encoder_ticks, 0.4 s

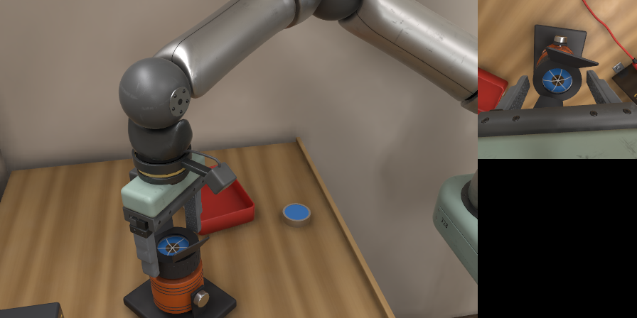R joints 34 61 77 86 -59 81 -95, 613 76 127, 0 0 -100, 63 77 0, 86. Torso joints 511. Camera 600 577 591, -13 -82 -56, -99 16 -1
2434,2737,2919,3022,1376,2965,966,86,511

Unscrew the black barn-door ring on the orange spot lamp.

2425,2675,2918,2974,1443,3004,1162,86,511
